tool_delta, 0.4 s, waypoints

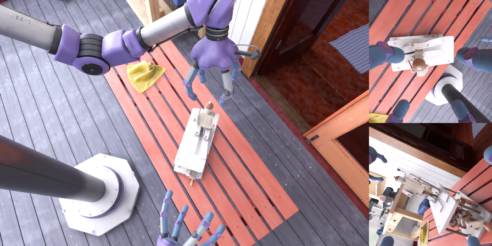R 37 790 12, 50 5 86, -31 94 13, 195, tips 0 -110 179, 109 0 179, 0 110 179, -110 0 179. L 90 600 379, 3 95 -32, 42 -30 -86, 109, tips 0 64 179, 64 0 179, 0 -64 179, -65 0 179. Camera 1054, 0 92 40, 100 0 0

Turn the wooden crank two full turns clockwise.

done
